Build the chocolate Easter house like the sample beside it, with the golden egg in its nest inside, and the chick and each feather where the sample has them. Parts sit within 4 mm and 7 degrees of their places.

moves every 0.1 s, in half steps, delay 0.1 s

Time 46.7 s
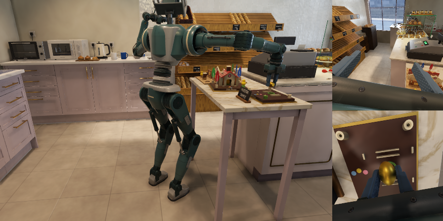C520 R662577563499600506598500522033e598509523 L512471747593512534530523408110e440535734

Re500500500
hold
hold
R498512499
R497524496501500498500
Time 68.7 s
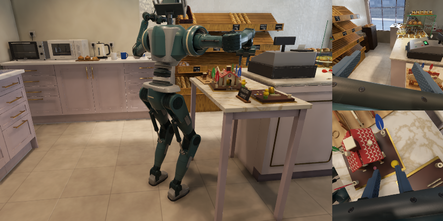C520 R628549604511588547597500477032e581510514 L512471747593512534530523408110e439535734

R473502605502490501500
R473500605500490500500
R473500605500490500500
R473502605502492501500
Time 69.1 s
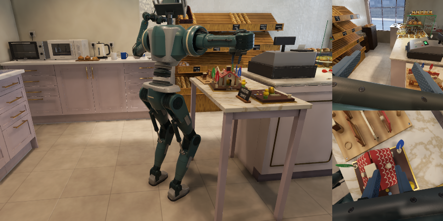C520 R622549630507588548599500486032e606509530 L512471747593512534530523408110e439535734

R474502603503492499500
R474504603503490499500e569500596
R472510602502490501500e561500603
R472514602500490500500e552502608
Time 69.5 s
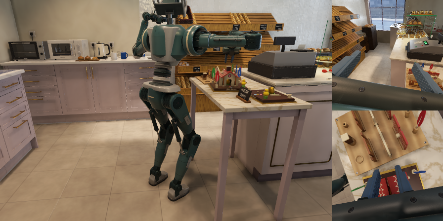C520 R616551653503587549600500493032e621510552 L512471747593512534531524408110e439535734

R470520601501490498500e540506604
R471524599503492499500
R472528598502492501500
R472532598500492500500
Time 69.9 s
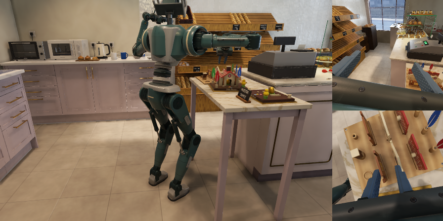C520 R610555672501587549600500499032e627511570 L512471747593512534530523408110e439535734

R470534597501492498500
R471536595503490499500
R473536596503490499500
R475536592502492501500e483512594
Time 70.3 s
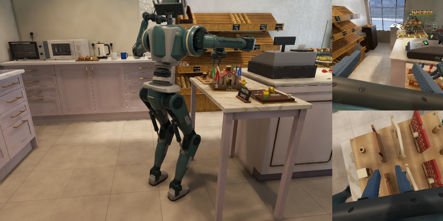C520 R604562694497587550600500506032e629515592 L512471747593512534530523408110e439535734

R476532580500494500500e481508580
R482524565501494498500e481514562
R488518543e485514539
R494510526502498501500e491506522
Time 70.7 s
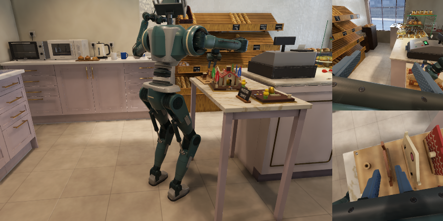C520 R599569710495587549599499511032e624518610 L512471747593512534530523408110e439535734

hold
hold
hold
R500516504
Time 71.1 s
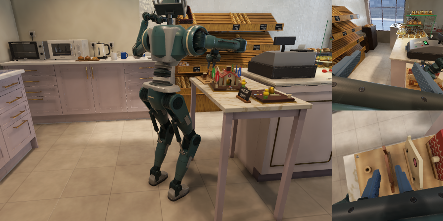C520 R598570712495587550599500511032e623519613 L512471747593512534530523408110e439535734

R499532511
R499538511500498500500
R500532509
R499528506
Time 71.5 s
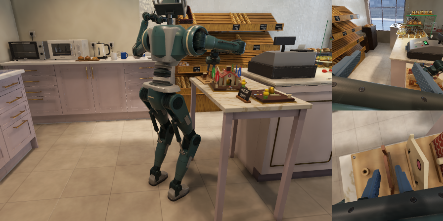C520 R598576714494586550599500512032e622522615 L512471747593512534530523408110e439535734

R499520506
R500514504
R499510502
hold
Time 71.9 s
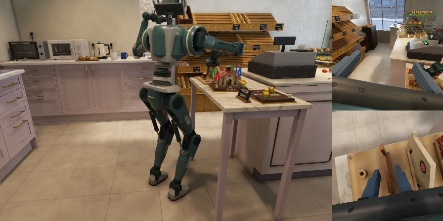C520 R598580715494586550599500512032e621524616 L512471747593512534530523408110e439535734

hold
R500500500500500500475
hold
hold
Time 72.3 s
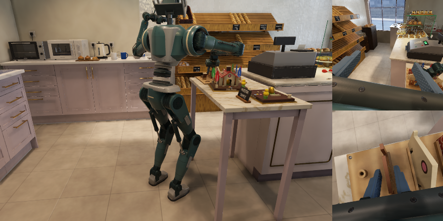C520 R598581715494586550599500512022e621525616 L512471747593512534530523408110e439535734

hold
hold
hold
R501496498
R502478496500502500500
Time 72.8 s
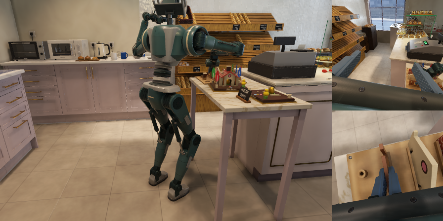C520 R598581715494586550599500512007e621525616 L512471747593512534530523408110e439535734

R504458491500504500500
R511436477500508500500
R519420462500512500500
R522410455500514500500
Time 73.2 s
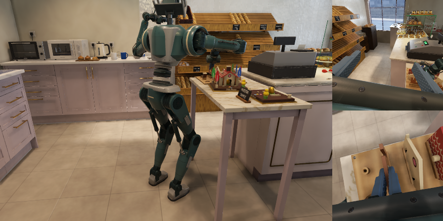C520 R600570712497586550600500508007e623521613 L512471747593512534530523408110e439535734

R522410451500516500500
R527414444500518500500
R532420435500520500500
R535436424500524500500e511464432
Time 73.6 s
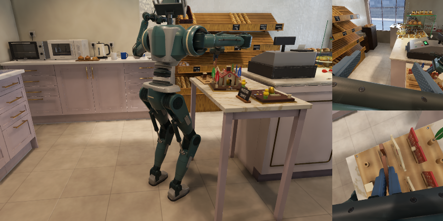C520 R605550700503586551600500494007e627511603 L512471747593512534530523408110e439535734

R540450415499528502500e508468419
R545466408499530502500
R546480402498530499500
R547490400498530499500
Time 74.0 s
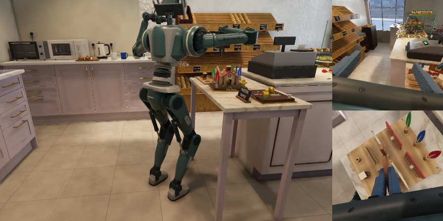C520 R615540678515586548596500471007e629505581 L512471747593512534530523408110e439535734

R547498400500532500500
R547506400500532500500
R547512400499532502500
R547510400499532502500
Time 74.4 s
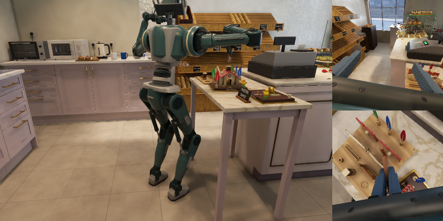C520 R624540659525586544587500451007e626506565 L512471747593512534530523408110e439535734

R547510400498532499500
R548510399498532499500
R545512400500530500500
R545516400500530500500
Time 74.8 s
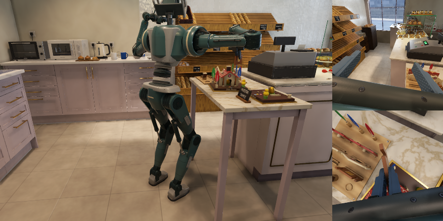C520 R635543637534586537573500432007e618508545 L512471747593512534530523408110e439535734

R545520400498532499500
R543526403498532499500
R542532405500530500500
R542538405500530500500
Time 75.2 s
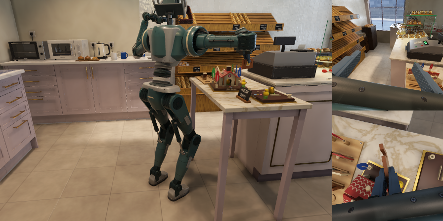C520 R644548615542586528555500417007e605509529 L512471747593512534530523408110e439535734

R540542404499530502500e447502458
R540546408498528499500e452504465
R540550410498528499500e457500470
R538550409500528500500e463496480
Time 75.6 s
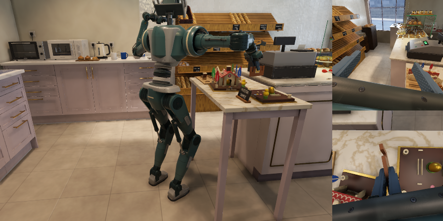C520 R653557594547586517536499407007e592510519 L512471747593512534530523408110e439535734

R536550413500526500500e469496482
R530544426500522500500e478498489
R525534441500518500500e486496493
R518524460498514499500e492500494
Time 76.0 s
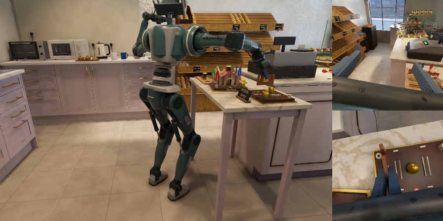C520 R661568576549587509518500402007e585509516 L512471747593512534530523408110e439535734

R510514476498508499500
R505504489500504500500
hold
hold
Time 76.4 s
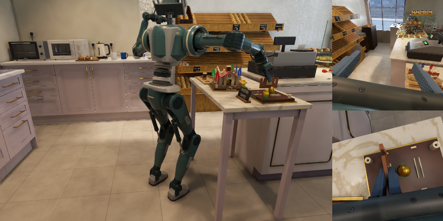C520 R663570571550586506512499401007e584509515 L512471747593512534530523408110e439535734

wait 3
R499500502
hold
hold
R498500499
hold
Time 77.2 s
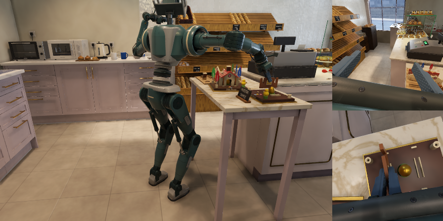C520 R662570572550586506512499401007e584509515 L512471747593512534530523408110e439535734

R500502500
R499510502
R498518504
R498522504
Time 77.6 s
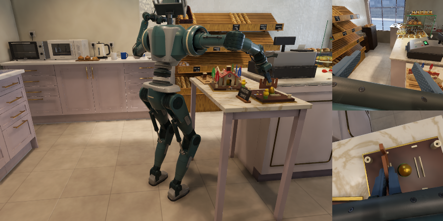C520 R662572572550586505512499401007e584509515 L512471747593512534530523408110e439535734

R499522502
R500520500
R500514500
R500508500
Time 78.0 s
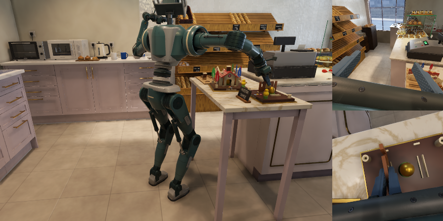C520 R662577572550586506513499401007e586509516 L512471747593512534530523408110e439535734

R500506500500500500513
hold
hold
hold
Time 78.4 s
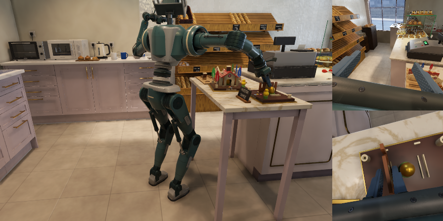C520 R662577572550586505513499401020e586509516 L512471747593512534530523408110e439535734

R498496499
R494478499
R487456503500498500500
R480444522500490500500
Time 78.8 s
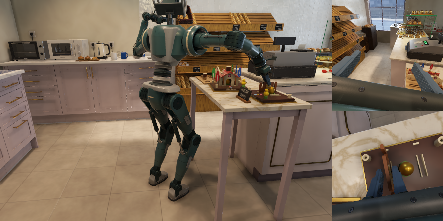C520 R661574572550586506513499401020e585508515 L512471747593512534530523408110e439535734

R475442546500480500500
R471446568500472500500
R467452582500468500500e523508511
R464462587500466500500e531510515
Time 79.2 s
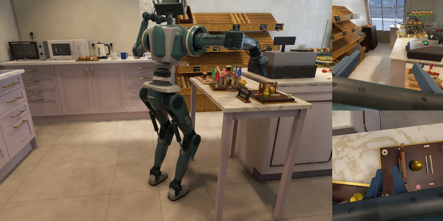C520 R656562583549586514529499404020e584508515 L512471747593512534530523408110e439535734

R462474586500464500512e533506519
R460486585500464500500
R460494585502464501500
R459498584501464503500
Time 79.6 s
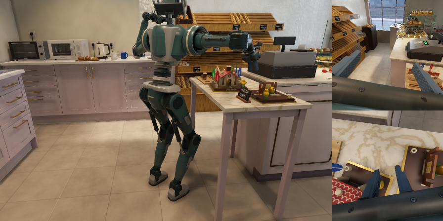C520 R647557602543586526553499415032e591509519 L512471747593512534530523408110e439535734

R457498583500464500500
R455498583500464500500
R455498583500464500500
R453498582500464500500
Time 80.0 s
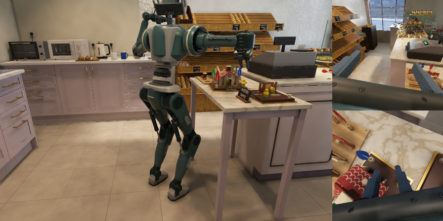C520 R637556621534587537574499433032e602509526 L512471747593512534530523408110e439535734

R453498582502464501500
R451500581502464501500
R451506581500464500500
R450512578500464500500
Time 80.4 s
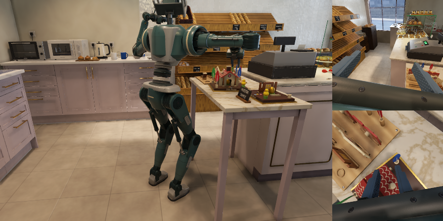C520 R627556639523586545590500456032e612510537 L512471747593512534530523408110e439535734

R449518577500464500500e543504568
R449524577500464500500e539504570
R449528577500464500500e535506578
R446534574502466501500
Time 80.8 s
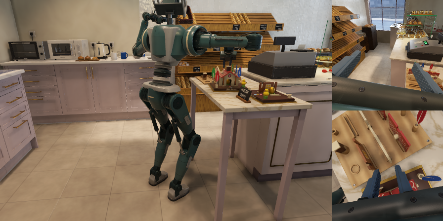C520 R614562658508587549599499485032e624512558 L512471747593512534530523408110e439535734

R447534572502466501500
R455532560500470500500
R465524548500478500500
R477516533500484500500
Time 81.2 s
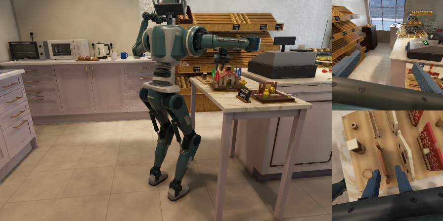C520 R605568671498587550600499506032e627515570 L512471747593512534530523408110e439535734

R486508520502490501500
R494504508
hold
hold
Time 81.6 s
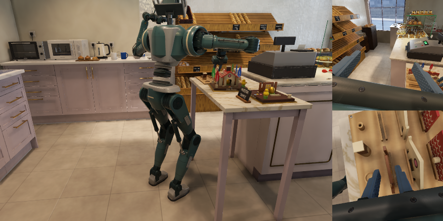C520 R602570675494586550599500512032e628516576 L512471747593512534530523408110e439535734

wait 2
R500516504
R499532506
R500536509
R501532507
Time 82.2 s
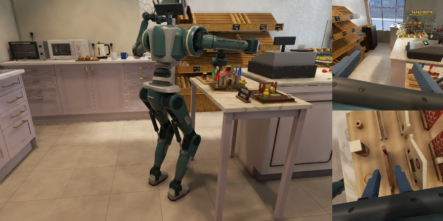C520 R602575676494586550599500512032e628519577 L512471747593512534530523408110e439535734

R499526506
R497520505
R500514504
R501508503
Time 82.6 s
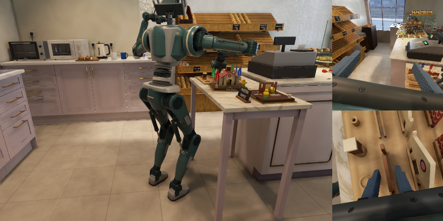C520 R602580677494586550599500512032e628521578 L512471747593512534530523408110e439535734

hold
hold
R500500500498500499475
hold
